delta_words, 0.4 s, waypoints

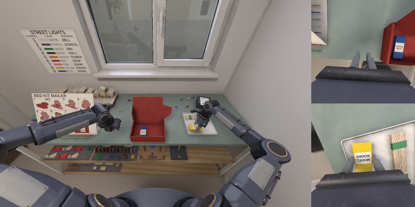R 307 644 486, -17 98 2, 17 1 99, 53. L -262 564 412, 1 95 30, 100 0 -1, 20. Base. Head 0 40. Camera 1410, 0 65 76, 100 0 0

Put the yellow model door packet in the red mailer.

R left 35 up 63 near 5 cw 12 close 10 L right 0 tipaway 0 B500500500
